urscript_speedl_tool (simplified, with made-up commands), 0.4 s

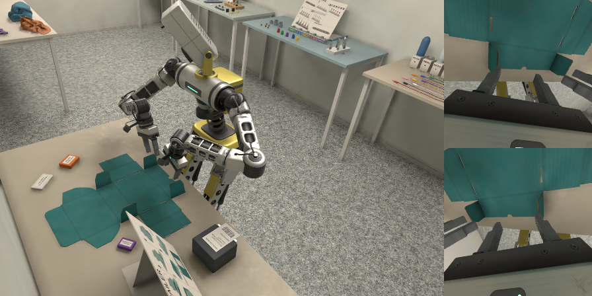R -248 913 1210, 22 94 -25, -63 34 70, 66. L -150 918 1095, -21 94 26, -58 -33 74, 66. Base. Camera 1030, 4 58 81, 100 -7 0

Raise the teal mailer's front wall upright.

right: speedl(in_tool([-0.009, -0.046, 0.012, -0.17, -0.21, -1.08]), a=5)
right: rq_move(76)
left: speedl(in_tool([-0.007, -0.031, -0.004, 0.19, -0.19, 1.08]), a=5)
left: rq_move(77)
set_base([0.000, 0.000, 0.000])
